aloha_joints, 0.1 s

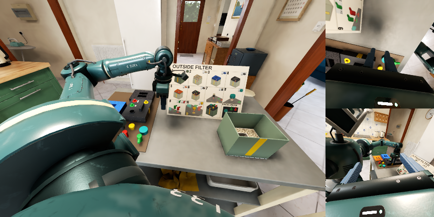R joints 58 29 -5 107 135 -89 137, 332 -126 423, -36 93 -7, 86 36 36, 110. L joints 94 81 -82 119 -83 100 -9, 363 362 148, 1 -1 -100, -74 -67 0, 27. Torso joints 356. Base. Head 48 39. Camera 87 64 455, 52 58 -63, 74 -67 0
[1.642, 1.409, -1.423, 2.071, -1.452, 1.746, -0.165, 0.24, 1.020, 0.501, -0.094, 1.865, 2.354, -1.545, 2.384, 1.00, 0.356, 0.000, 0.000, 0.000, 0.836, 0.681]

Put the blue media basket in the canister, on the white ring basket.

[1.616, 1.563, -1.414, 2.082, -1.469, 1.746, -0.320, 0.24, 1.020, 0.501, -0.094, 1.865, 2.354, -1.546, 2.384, 1.00, 0.356, 0.000, 0.000, 0.000, 0.836, 0.681]
